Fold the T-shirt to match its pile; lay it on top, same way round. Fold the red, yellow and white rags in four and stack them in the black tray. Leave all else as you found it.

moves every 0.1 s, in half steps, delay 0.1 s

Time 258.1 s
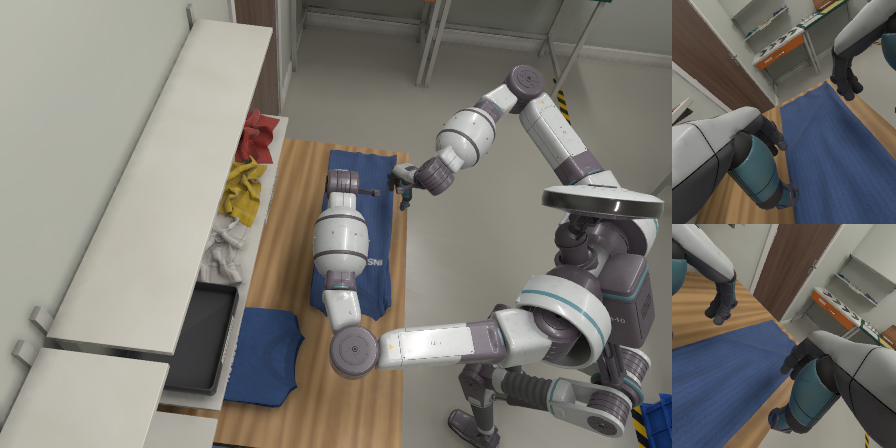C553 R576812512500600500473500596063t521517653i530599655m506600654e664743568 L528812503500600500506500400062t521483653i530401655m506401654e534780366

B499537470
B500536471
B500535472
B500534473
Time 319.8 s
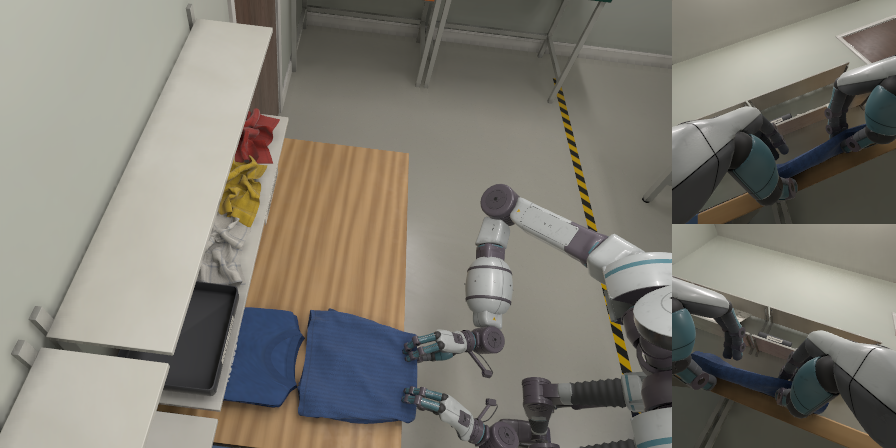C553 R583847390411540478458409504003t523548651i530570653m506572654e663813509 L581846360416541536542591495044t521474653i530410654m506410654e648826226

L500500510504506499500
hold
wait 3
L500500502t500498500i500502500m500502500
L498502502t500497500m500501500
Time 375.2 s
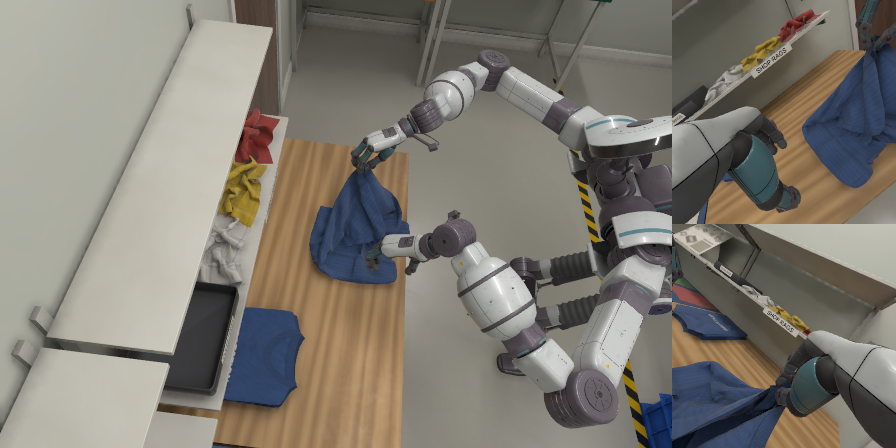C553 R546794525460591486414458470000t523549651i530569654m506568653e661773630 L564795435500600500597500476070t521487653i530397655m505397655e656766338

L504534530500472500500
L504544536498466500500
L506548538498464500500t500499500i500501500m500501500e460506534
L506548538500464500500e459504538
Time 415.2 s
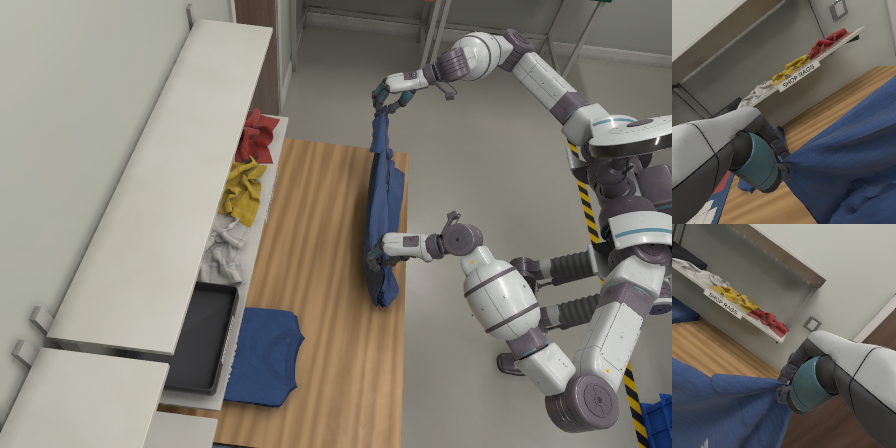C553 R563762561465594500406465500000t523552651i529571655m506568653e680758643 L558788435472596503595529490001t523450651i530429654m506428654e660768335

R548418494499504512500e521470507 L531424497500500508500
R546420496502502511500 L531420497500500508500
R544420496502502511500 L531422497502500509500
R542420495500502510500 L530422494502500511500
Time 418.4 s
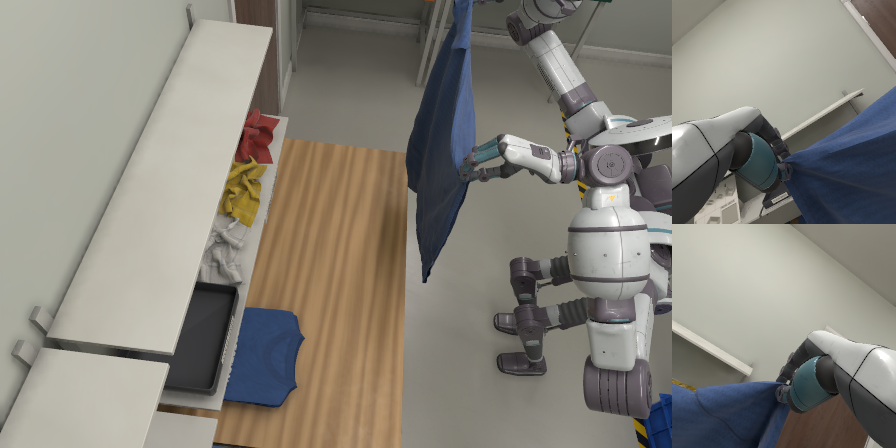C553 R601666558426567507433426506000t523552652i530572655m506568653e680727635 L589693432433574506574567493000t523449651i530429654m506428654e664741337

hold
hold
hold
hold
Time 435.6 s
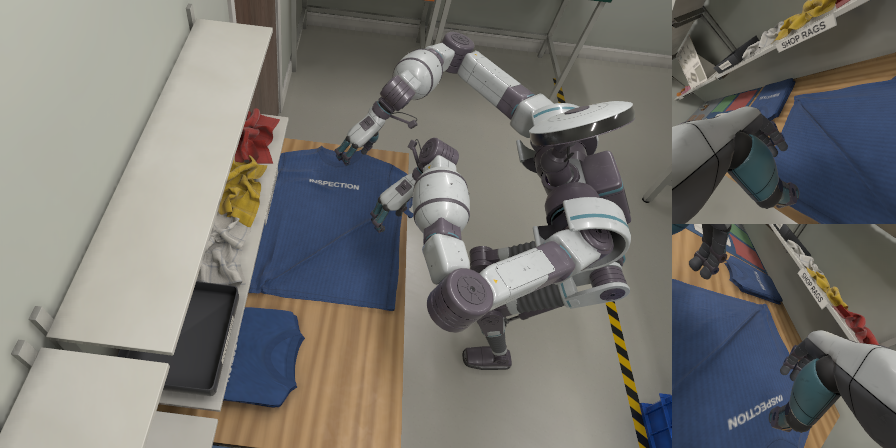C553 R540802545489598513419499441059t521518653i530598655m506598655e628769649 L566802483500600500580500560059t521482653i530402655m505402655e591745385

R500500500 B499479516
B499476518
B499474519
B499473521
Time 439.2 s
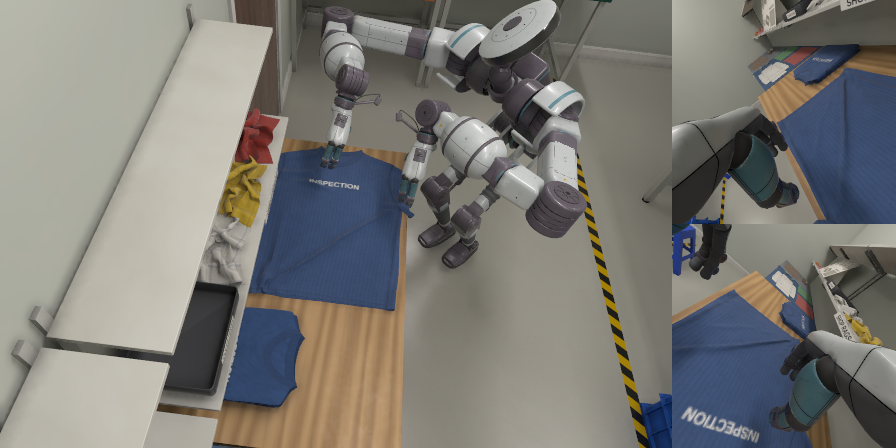C553 R521802543483598503477499403059t521518653i530598655m506598655e521769679 L581802512500600500523500597059t521482653i530402655m505402655e664745454

B499482514
B499484513
B499486511
B500489508
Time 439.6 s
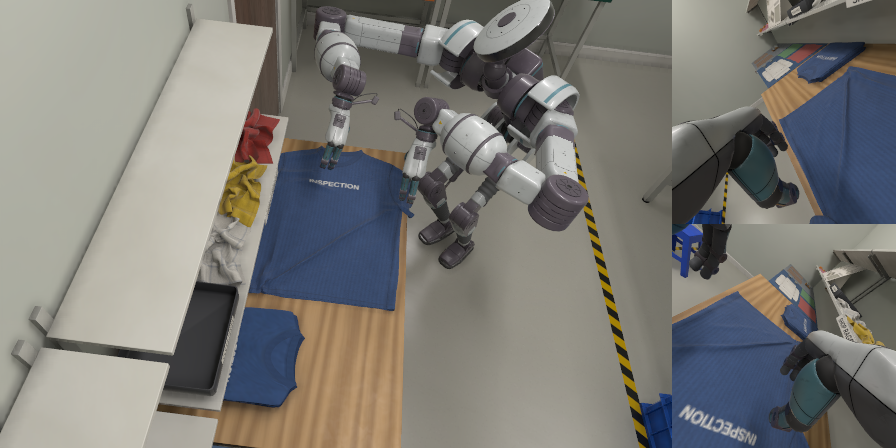C553 R520802543483598502480499402059t521518653i530598655m506598655e516769678 L581802513500600500519500598059t521482653i530402655m505402655e666745458

B500491507
B500493505
B499495503
hold
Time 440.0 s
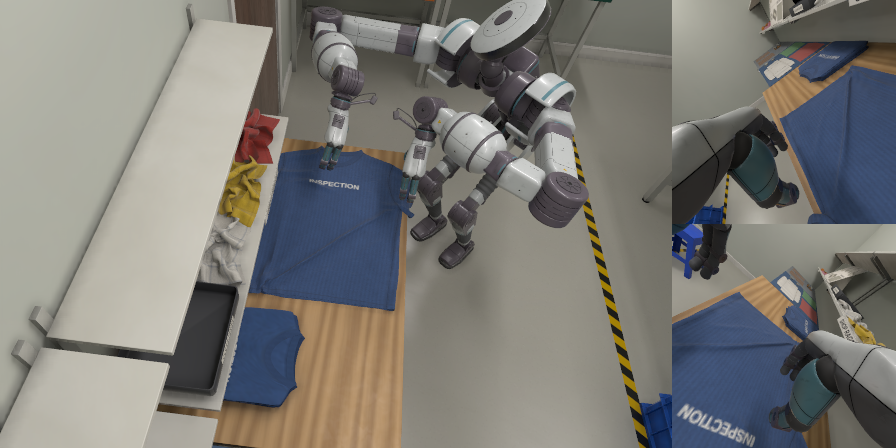C553 R520802542483598502482499402059t521518653i530598655m506598655e513769678 L581802514500600500518500598059t521482653i530402655m505402655e667745461

hold
hold
hold
hold
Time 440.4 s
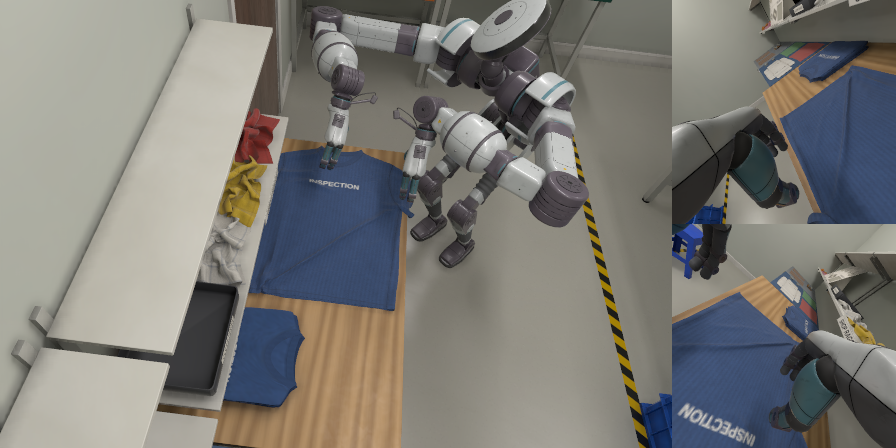C553 R520802542483598502482499402059t521518653i530598655m506598655e513769678 L581802514500600500518500598059t521482653i530402655m505402655e667745461

hold
hold
hold
R494508492499500504500 L500508498e502496500
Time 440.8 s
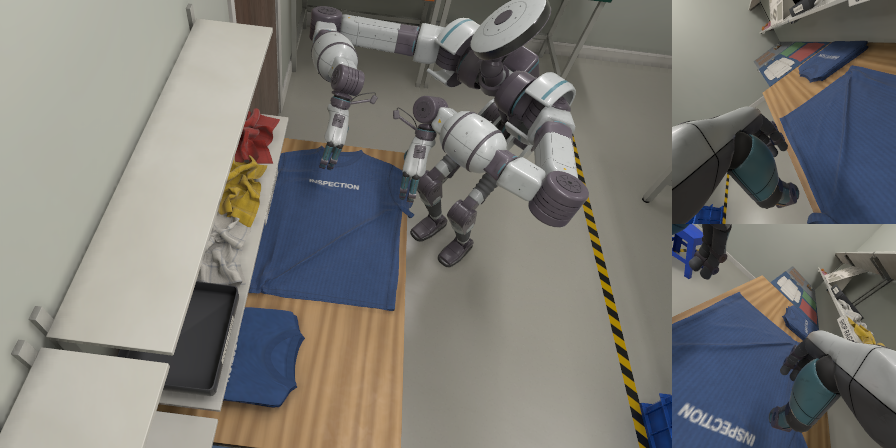C553 R520802543483598502482499402059t521518653i530598655m506598655e513769678 L581802514500600500518500598059t521482653i530402655m505402655e667745461

R483518486501498506500 L501516496e503488503
R472530477502498511500 L499526494e505478505
R463540471501498515500 L499532494500498500500m500501500e503474507
R456550466500496518500 L500540492e505474505
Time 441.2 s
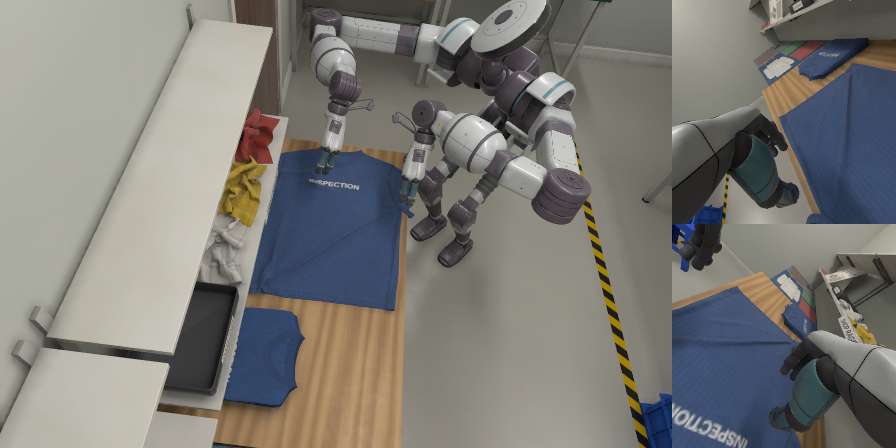C553 R515806539477597502483498401059t521518653i530598655m506598655e512770676 L581806514500600500517500598059t521482653i530402655m505402655e668743461

R449550462500496520500t500501500i500499500m500499500 L500544492t500499500i500501500e501480506
R447550463500496518500 L500546492500498502500e498498502
R446550465500496516500 L500546490e497518497
R445550471500496516500 L500546490500498500500e497526493
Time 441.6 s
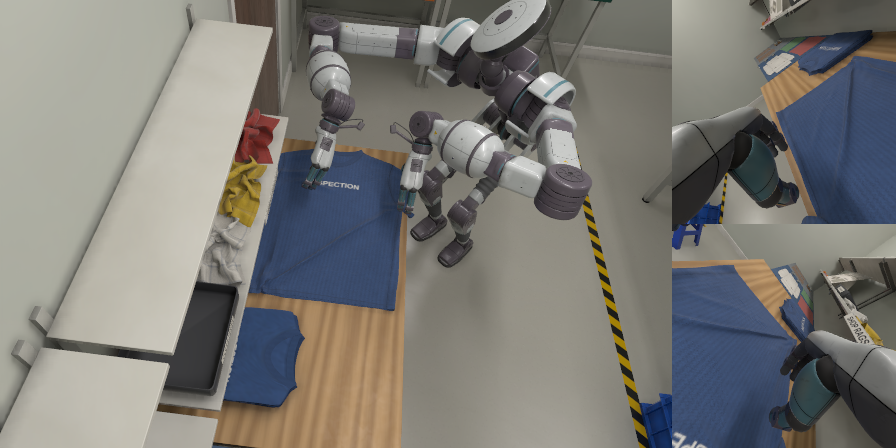C553 R504817531465593502486497401058t521519653i530597655m506597655e511775670 L581816512500600500516500599058t521481653i530403655m505403655e668739462

R445546473499496514500 L500546492e495524495
R440544474499496512500 L500544492500498500500e492524498
R433542477499496512500 L500542492500496502500e495524497
R431540478501496513500 L500544492e495526497
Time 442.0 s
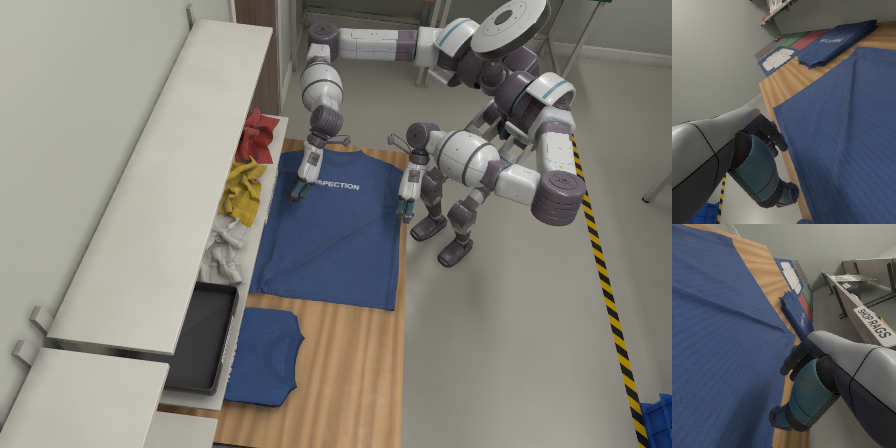C553 R489828525455589501490496401057t521519653i530597655m506597655e511780664 L581827510500600500514500599058t521481653i530403655m505403655e666746461

R435538479499496512500 L498542491500498500500e492524498
R442538483500496510500 L500542492500498500500e495524497
R449538489 L501540494500498500500e495524497
R464534494499498504500e500508492 L501538496e494520499
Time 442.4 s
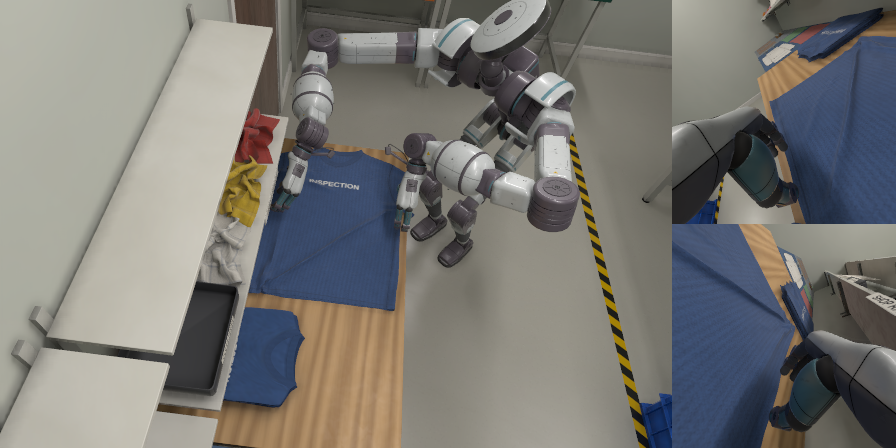C553 R476835521449586500493496400057t521519653i530597655m506597655e511783660 L581836508500600500512500599058t521481653i530403655m505403655e665751460

R478536499e501518496 L500538498e494520499
R486528499e502518498 L500532500e494518499
R492526500 L500526500e494514501
R496518501 L500520500
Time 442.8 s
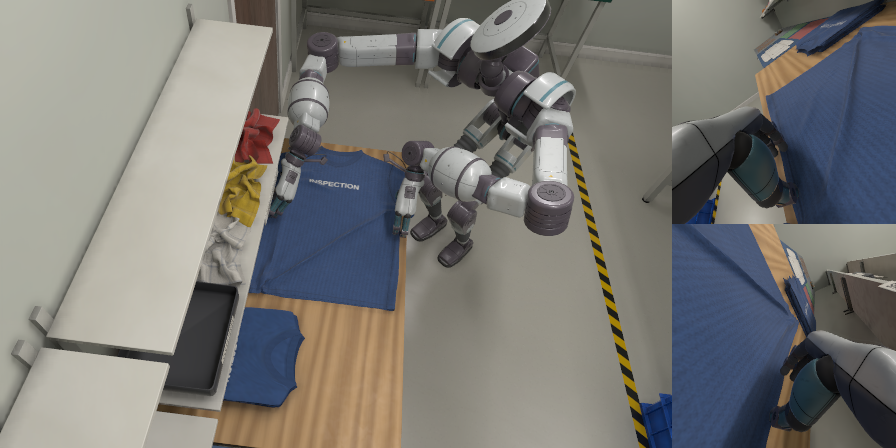C553 R472842520449586500493496400057t521519653i530597655m506597655e511786660 L581843508500600500512500599058t521481653i530403655m505403655e664755460

R500514502 L500514500
R500506500
L500502500
hold
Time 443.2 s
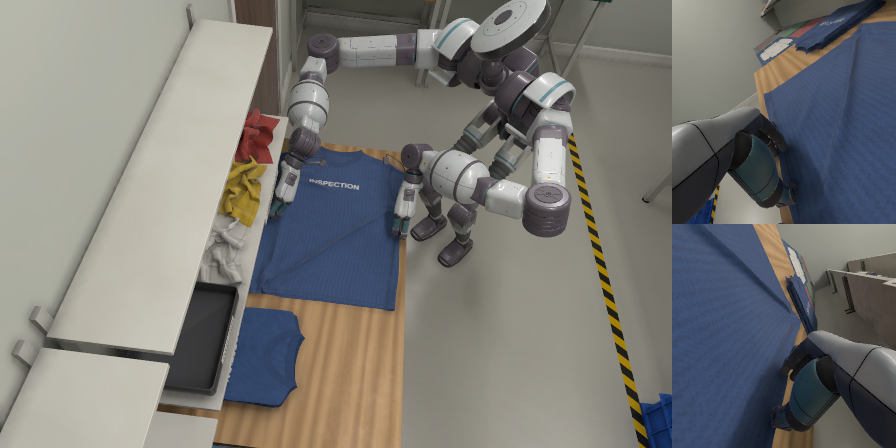C553 R472844520449586500493495400057t521519653i530597655m506597655e511787660 L581845508500600500512500599058t521481653i530403655m505403655e663756460

hold
R500506500 L500506500
R500510500 L500510500
R500510500 L500508498
Lt501500500
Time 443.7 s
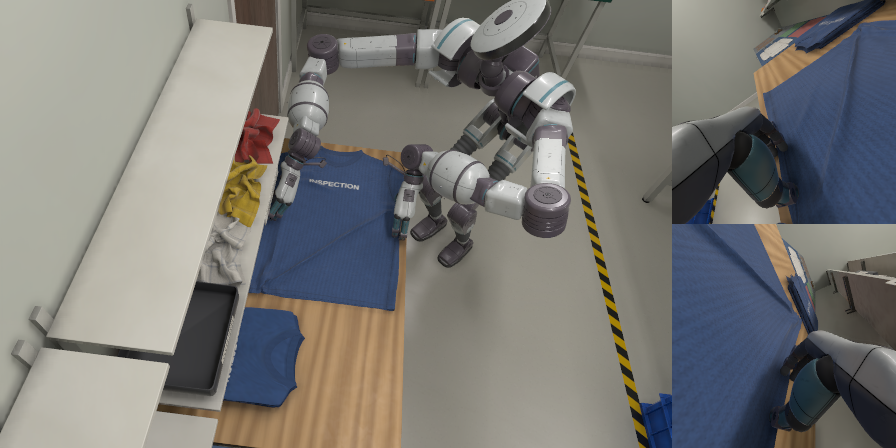C553 R472845520449586500493495400057t521519653i530597655m506597655e512788660 L581846508500600500512500599058t521481653i530403655m505403655e663757460

hold
hold
R500502500
R500504500
hold
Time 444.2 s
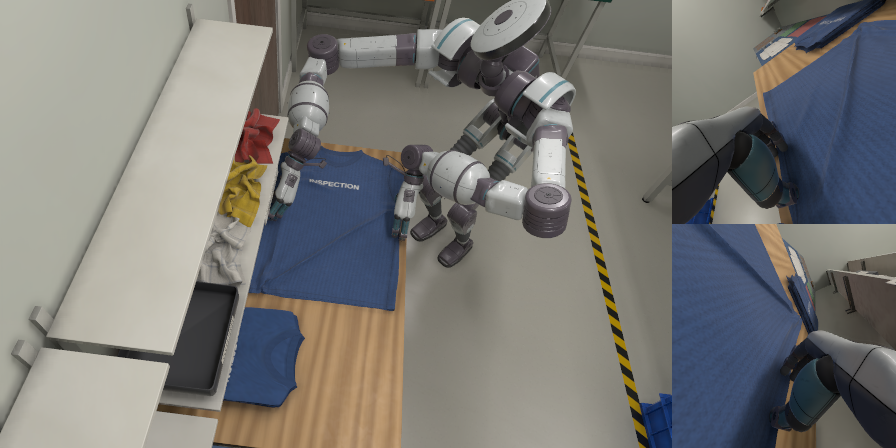C553 R472846520449586500493495400057t521519653i530597655m506597655e512788660 L581846508500600500512500599058t521481653i530403655m505403655e664757460

hold
Rt501500500
hold
R498504500
Lt501499500
hold
hold
R498506500
R498508500
Rt501499499
hold
Li499500500
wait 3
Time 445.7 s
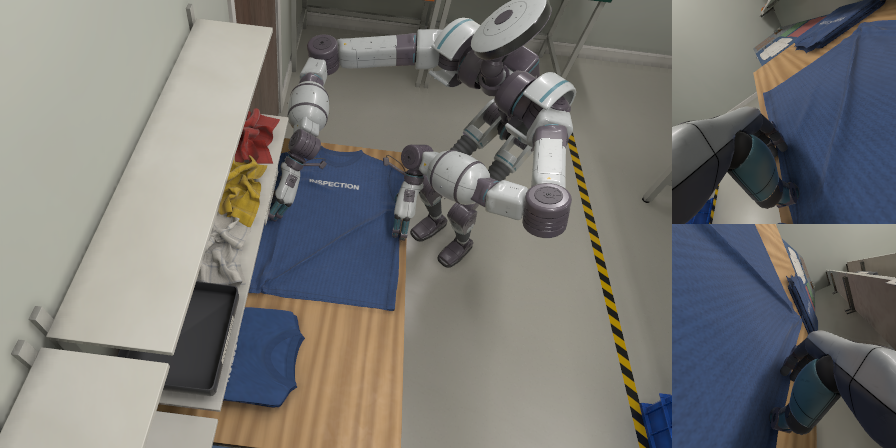C553 R472846520448586499493495400058t521518652i530597654m506597655e512788660 L581846508500600500512500599058t521481653i529403655m505403655e664757460

R498508500t501501501i500499500m500498500 L500506500t500497500i501502500m500502500
Rt501503501 Lt500496500
Rt501509500i500495500m500497499 Lt501491499i500505499m500503499
Rt502515499i500490499m500495499 Lt501486498i500508499m500504499
Rt502517498i500488499m500494499 Lt501486498i500509499m500505499
Rt501514498i500489499m500494499 Lt500489498i500507499m500505499
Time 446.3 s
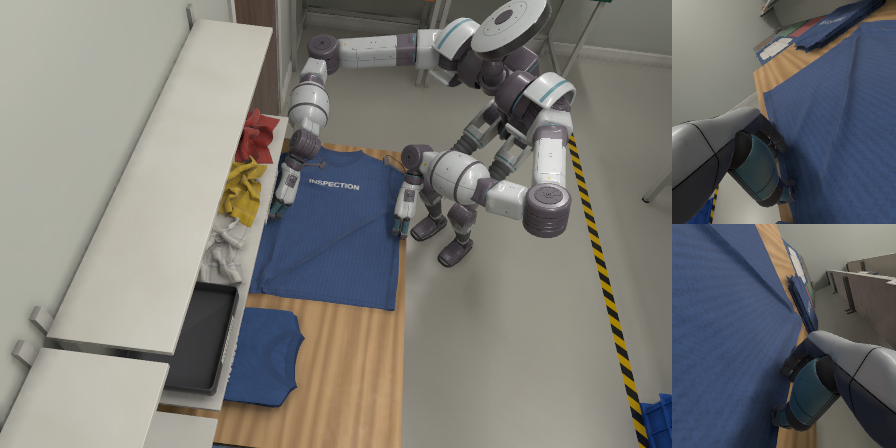C553 R472846520448586499493495400043t521528653i529592654m506592654e512788659 L581846508500600500512500599043t522472652i530409654m505407654e664757460

Rt501507499m500495499 Lt500494500i500505500m500504500
Rt500501500m500496500 Lt500499500m500503500
Rt500497501 Lt500501501
Rt500495501i501499500m500500501 Lm500502500
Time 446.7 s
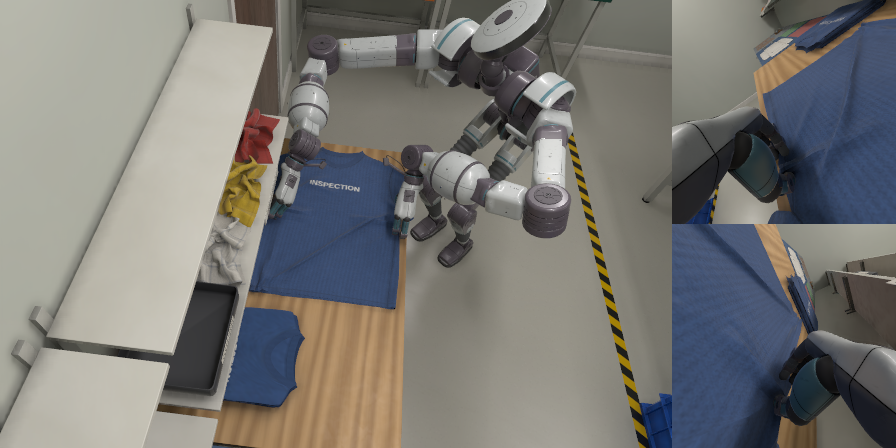C553 R472846520448586499493495400028t522537651i529585654m506586653e512788659 L581846508500600500512500599032t522465652i530415654m506412654e663757460

Rt499494502i501501501 Lm500502500
Rt499494501i501502501m500501501
Rt500497501i501501501m500499501 Lt499500500i500502500m500502500
Rt500502500i501500500m500499500 Lt500496500i500504500m500503500
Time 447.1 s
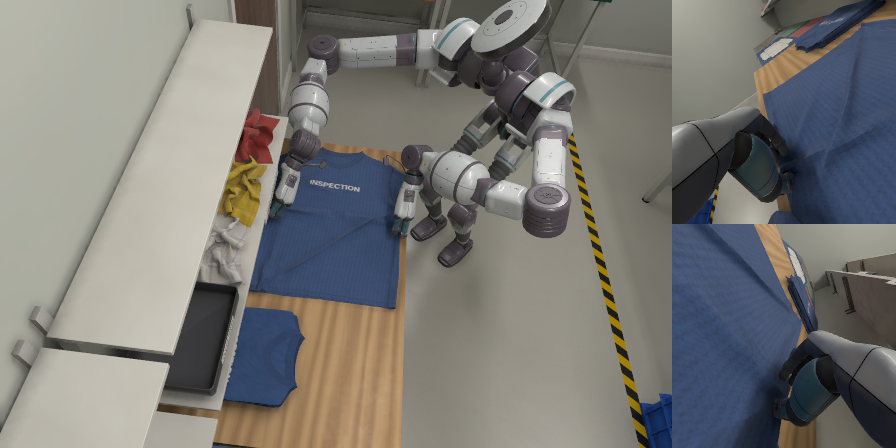C553 R472846520448586499493495400035t521531653i529586654m506587654e512788660 L581846508500600500512500599030t522465652i530415654m506414654e663757460

Rt501506499i500498499 Lt500495499i500505499
Rt501507499i500497499m500499499 Lm500502500
Li500503500m500502500
Rt500507498i501494499m500498499 Lt500498500i500502500
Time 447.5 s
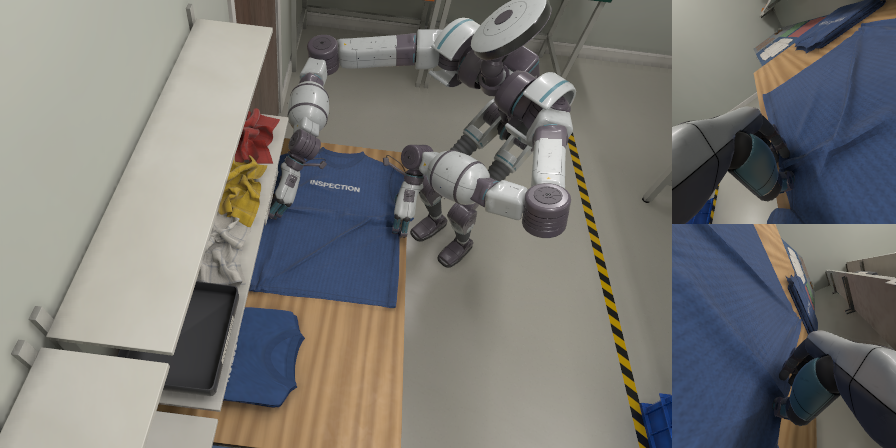C553 R472846520448586499493495400029t522536652i529585654m506585654e512788660 L581846508500600500512500599023t522461651i530419653m506417654e663757460

Rt501512497i501491499m500496499 Lt500496500i500504500m500502500
Rt502518495i500487497m500494498 Lt501490498i500507498m500504499
Rt502515495i500488497m500494498 Lt501487497i500509498m500505499
Rt501511497i500490498m500494499 Lt501488497i500508498m500506499
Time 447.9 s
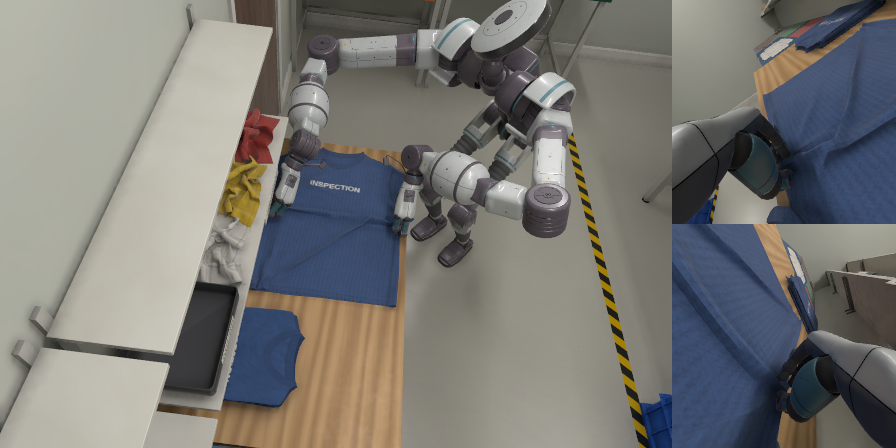C553 R472846520448586499493495400007t523550649i529576652m506580652e512788660 L581846508500600500512500599013t523456651i530424653m506420653e663757460

Lt500491497i500507498m500505499
Rt500507498i500493498m500496500 Li500506499m500504499
Rt500508498i500491498m500496500 Lt500494498m500503500
Li500506499
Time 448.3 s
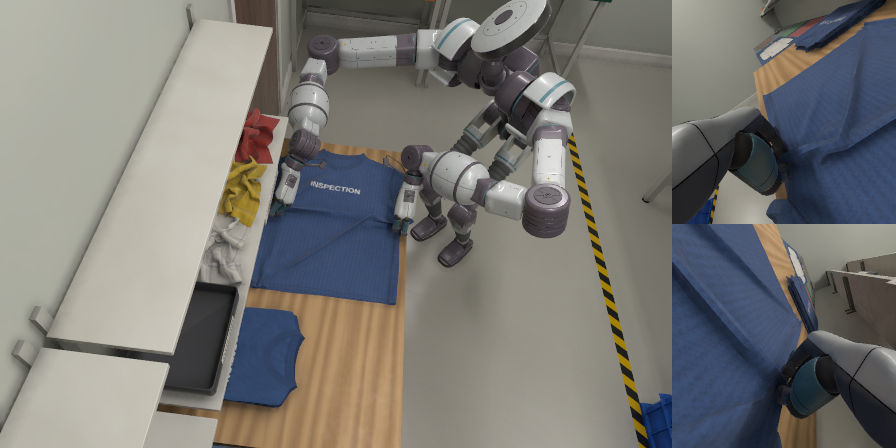C553 R472846520448586499493495400001t523553649i529574652m506576652e512788659 L581846508500600500512500599002t523449649i530428652m506426652e663757460

Rt500509497m500496499 Lt501491498i499508498m500503500
Rt501510497i500489497m500495499 Lt501490497i499509497m500503499
Rt501511496 L498502500t501489496i499510497m501504499
Rt501512496i500488496m500496499 Lt501487495i500511496m501504499
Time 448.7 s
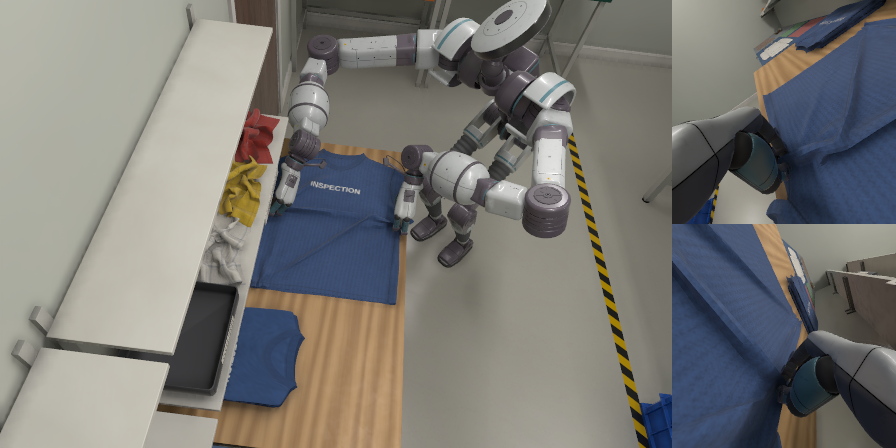C553 R472846520448586499493495400000t523553649i529573653m506572652e512788659 L581846508500600500512500599000t522449650i529429653m506429652e663757460

Rt501513495
Ri500487496m500497499 Lt502486495i500512496
Lm500502499
Rt501513495 Lm500503499
Rt501514495m501498500 Lt501485495i500513496
Ri500486496
Ri500486495m500497499 Lm500503499
Rt501515494i500485495m500497499 Lt501484494i499514495m500504499
Rm500497499
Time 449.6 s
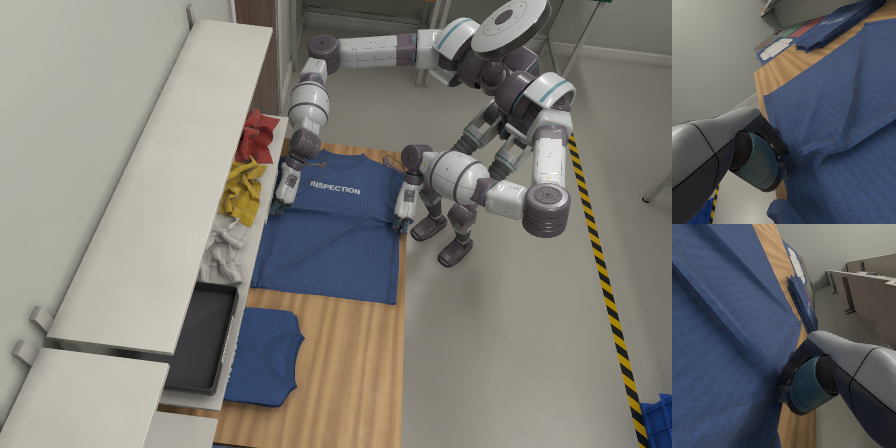C553 R472846520448586499493495400000t523553650i530573654m506567651e512788660 L581846508500600500512500599000t522448651i530430654m506432652e663757460

Lm500504499
Li499515495m500504499
Rt501516494 Lt502483493
Rm500499500 Li499515494m500504498
R498510502i500484495 Lt502482493m500504498
R498506502m500499500 L500500500
R500498500t501516493i499483494m500499500 L502492500500498500500
R504488499m500499500 L506482501
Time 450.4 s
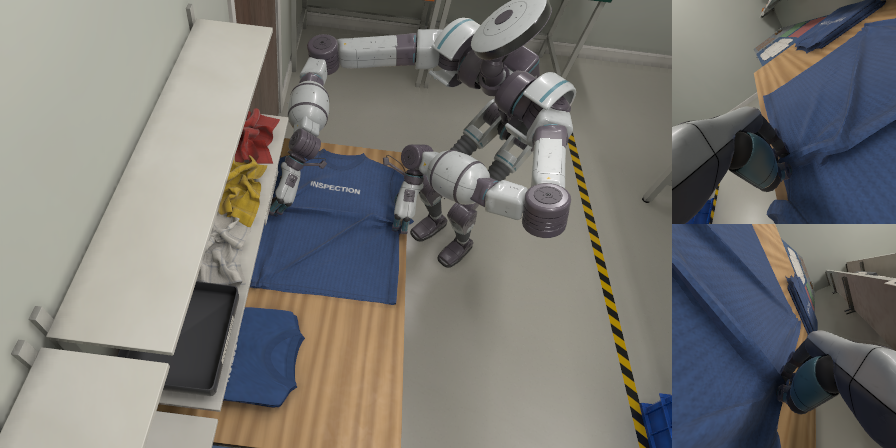C553 R472846520449586499493495400000t523554651i530573655m506565651e512788660 L582846508500600500512500599000t522449651i530430654m506433652e664757460

R508474500500502500500m500499500 L510472500
R515460499498502498500t501511496i500487495m500501500e500496502 L515462499e519474498
R518454500t500504499i500491497m500503501e497474503 L518456500e523470497
R522450503499502496500e497474503 L525452499i499515494e531472497
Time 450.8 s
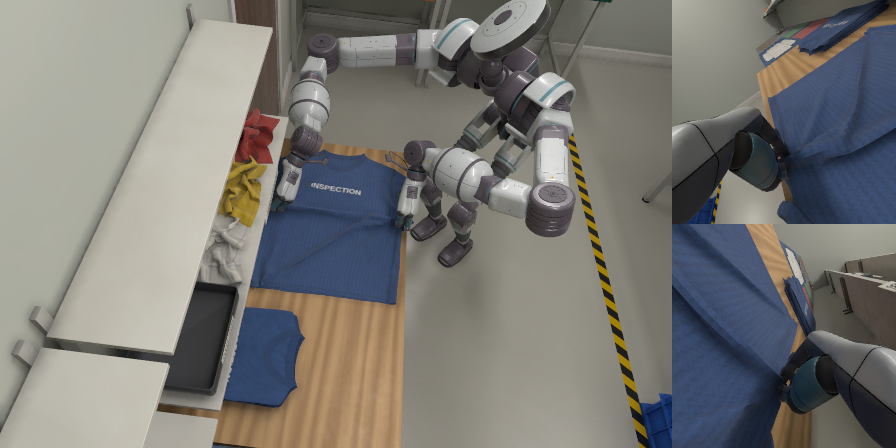C553 R475840520450586499492495400000t522554651i529573655m506565651e511785660 L584839508500600500511500599000t522449651i530430654m506433652e667752460

R527444506499504496500t500505498i500491497e497472503 L530448494500502498500e541472493
R534446512499506494500t501505498e498474510 L535444491500506498500e553470493
R536440514499506494500t501507498i500490497m500500501e499472512 L537440492500506500500t502482493e559470495
R535440516500506492500t501510497i500489496m500499500e499474512 L537440492500506500500e559472495
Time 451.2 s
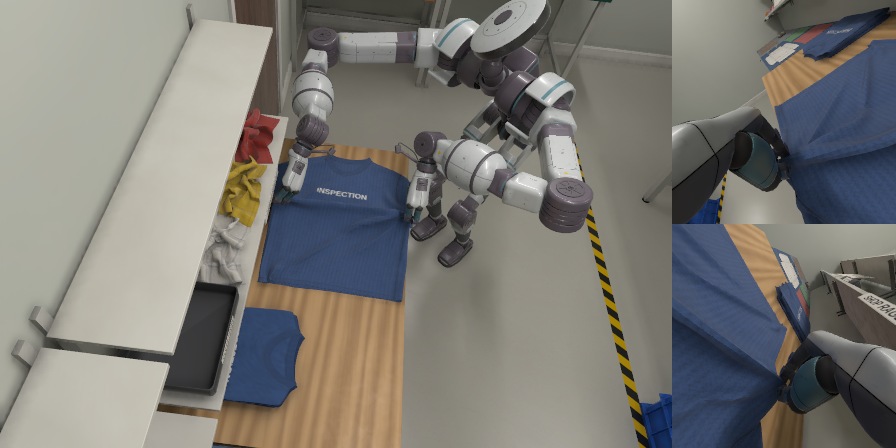C553 R481828522452588500489494401000t522553651i530572655m506567652e511780663 L591827507500600500514500599000t522449651i530430654m506433652e678746458

R533438518498508491500t501512496i499488496e499474512 L535440491500508498500e558474497
R533438520498508491500t501515494i499486495m500497499e499474514 L531438489500508498500e558474499
R532436522498508491500t502517493i499484494m500497499e501474515 L529438488500508498500m500504499e559474501
R531434525498510489500t502518493i500483494m500497499e501472515 L529436488500510500500e561476503
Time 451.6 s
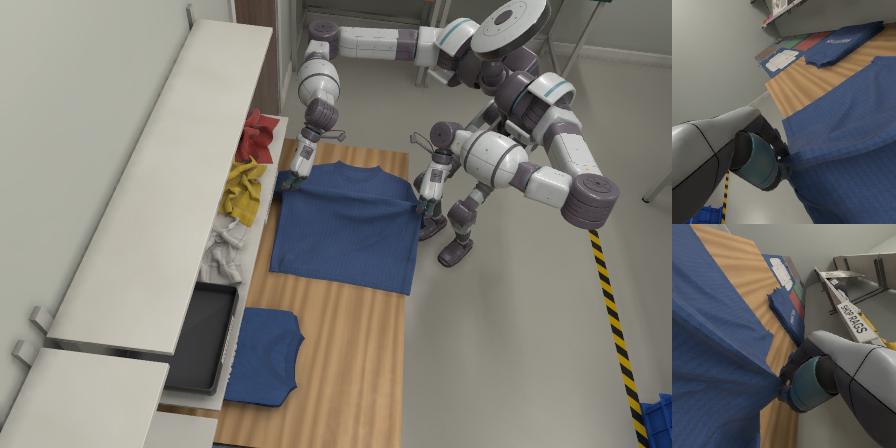C553 R488814526458591501483493402000t522554651i529572655m506566652e511774666 L598814505500600500519500598000t522448651i530430654m506434652e691740458

R529434527498512489500m500498499e501472515 L529434488500510500500e563478504
R528432529498512489500i499482493e501472513 L527434488500510498500i499516494
R530434529498512489500t502518492m500498499e502474519 L523434487500510498500t502481493m501504498
R530436531496512489500e504472519 L520436486500512500500
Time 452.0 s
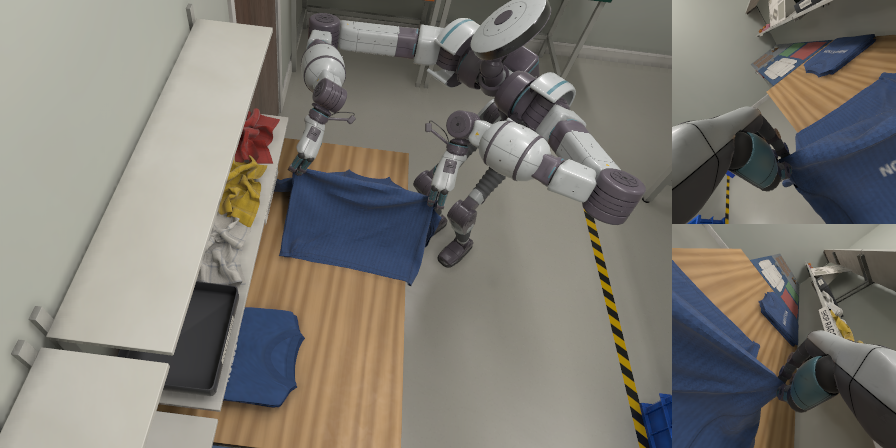C553 R495800532465594502475493404000t522554651i530572655m506564651e511768670 L604800502500600500527500596000t522449651i530430654m506434653e704736459

R529436533496512489500 L515438487500512500500
R529438535498514489500 L511440486500512500500
R529440535498514489500 L507440485500514500500t502481492
R531440538496514489500 L505440485500516500500i499517493m500505498e531514501
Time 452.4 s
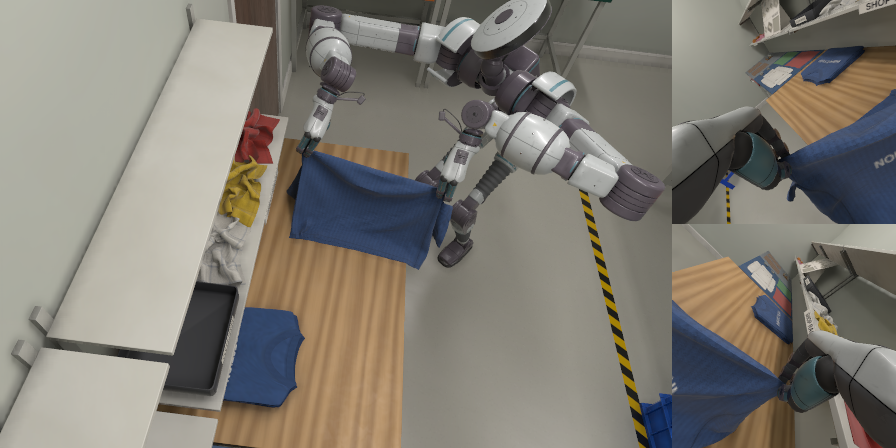C553 R502786540472596502465492407000t521554651i529572655m506564651e512763674 L607786499500600500536500593000t522448652i530430655m506434653e714734461

R530438540496516489500e507472524 L505442485500516498500e523518499
R530442541496516489500e507470524 L505444485500516498500e526506502
R531440544496516489500e507472522 L505442485500516500500e528500504
R531444546496516489500e507476522 L504444484500516500500e520508500
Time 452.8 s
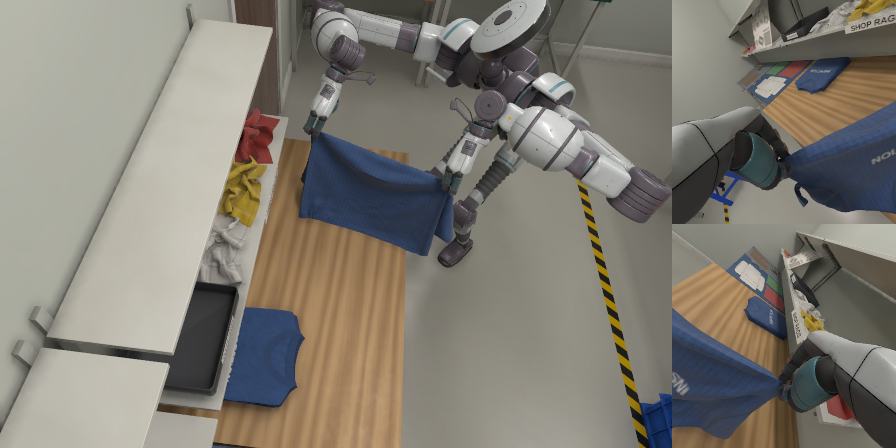C553 R509774548480598502454492412000t521554651i529572655m506564651e514758679 L608773496501600500547500588000t522448652i529429655m506434653e719736461

R531448544496518491500e508476520 L502446484500516500500e511516496
R532450542496518491500e508478520 L499452485500518500500
R532452542498518489500e508474518 L497454485500518500500
R531454544498518489500e508478512 L495454487502518500500
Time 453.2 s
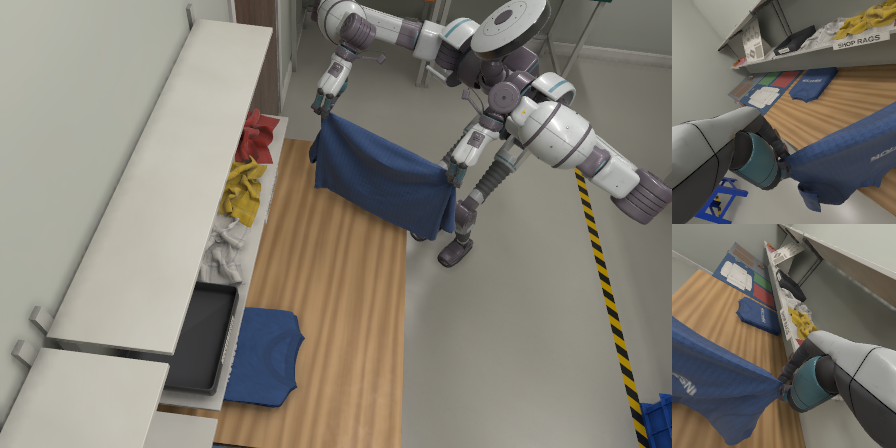C553 R516763558487599500442493419000t521554651i529572655m506564651e515753684 L608762492500600500558500581000t522448652i529429655m506434653e722738461

R534456542498518489500e508478512 L492456488502518500500
R534458540498518489500 L487458487500518502500e495508497
R532460540500518490500 L482460488500518502500e485514493
R529466537500518492500 L482466490500518500500e483508494
